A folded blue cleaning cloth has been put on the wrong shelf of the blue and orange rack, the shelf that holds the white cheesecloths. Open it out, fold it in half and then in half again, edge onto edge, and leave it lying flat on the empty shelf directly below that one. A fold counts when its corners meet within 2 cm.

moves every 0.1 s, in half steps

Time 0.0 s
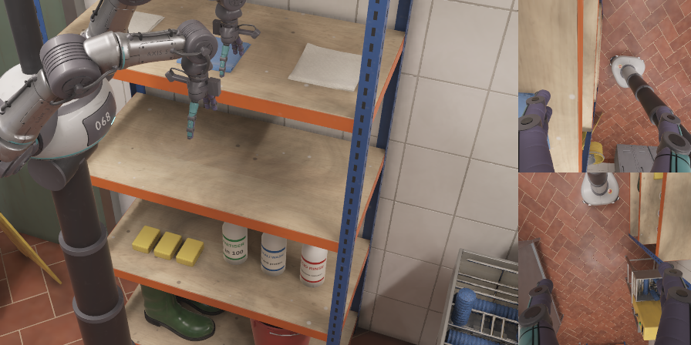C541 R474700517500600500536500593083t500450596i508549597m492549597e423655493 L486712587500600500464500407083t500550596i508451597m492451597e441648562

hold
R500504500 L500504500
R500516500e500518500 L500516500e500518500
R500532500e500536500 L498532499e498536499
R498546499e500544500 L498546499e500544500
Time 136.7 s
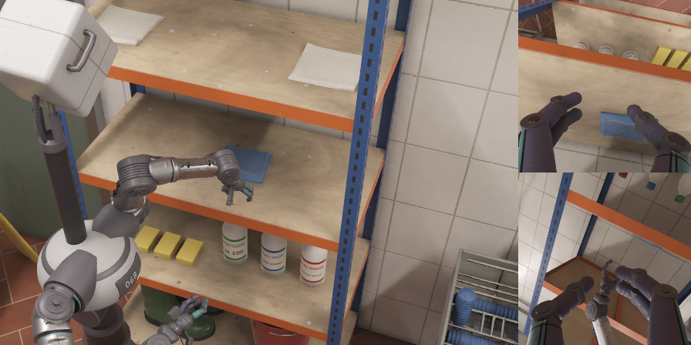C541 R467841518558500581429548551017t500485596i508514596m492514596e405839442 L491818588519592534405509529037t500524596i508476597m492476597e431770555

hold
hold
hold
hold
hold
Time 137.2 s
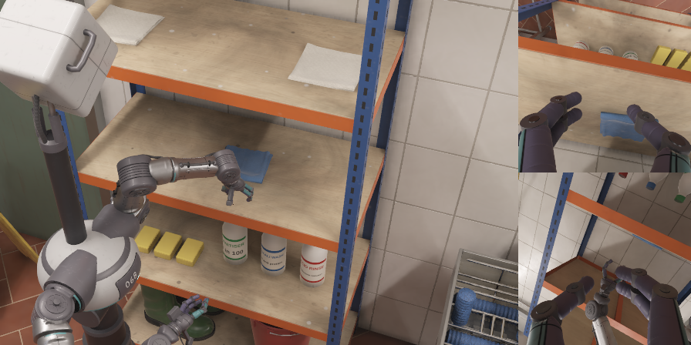C541 R467841518558500581429548551017t500485596i508514596m492514596e405839442 L491818588519592534405509529037t500524596i508476597m492476597e431770555

done
